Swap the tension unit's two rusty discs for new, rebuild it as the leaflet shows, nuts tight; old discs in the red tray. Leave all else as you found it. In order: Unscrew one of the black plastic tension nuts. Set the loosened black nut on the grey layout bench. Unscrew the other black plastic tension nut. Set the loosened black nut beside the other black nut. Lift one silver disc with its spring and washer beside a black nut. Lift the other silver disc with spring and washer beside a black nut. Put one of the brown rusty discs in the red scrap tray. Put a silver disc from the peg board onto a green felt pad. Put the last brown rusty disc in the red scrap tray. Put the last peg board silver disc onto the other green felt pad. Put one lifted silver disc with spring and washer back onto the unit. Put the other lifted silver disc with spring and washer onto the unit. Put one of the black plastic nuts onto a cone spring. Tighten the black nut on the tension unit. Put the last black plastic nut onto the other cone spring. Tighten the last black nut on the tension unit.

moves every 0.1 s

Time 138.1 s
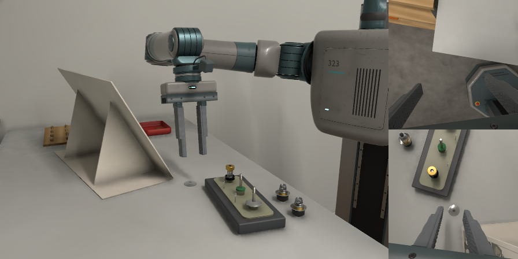C516 R499576454505598483409497458041e474515547 L602546365500600500439500579128e685459370

R494534503516479507500
R497526503513484505500
R499515503508490503500
hold
hold
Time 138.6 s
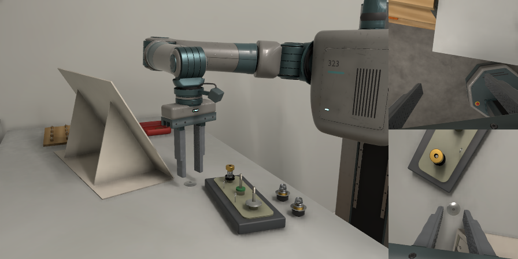C516 R497586454500600501421500439041e474517536 L602546365500600500439500579128e685459370

R500500501
hold
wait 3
R500500502
hold
hold
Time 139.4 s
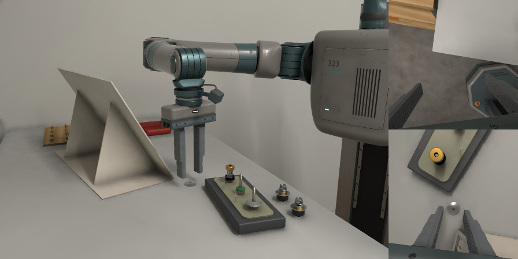C516 R497586454500600501421500439041e474517536 L602546365500600500439500579128e685459370

hold
hold
R500508501
R500516500e499507500
R500520500
R500516500
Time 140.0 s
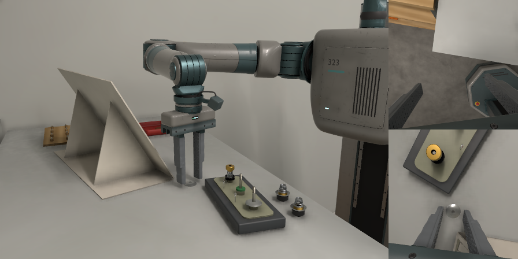C516 R497591454500600501421500439041e474519536 L602546365500600500439500579128e684459369

R501510501
hold
hold
R501500501500499500460
hold
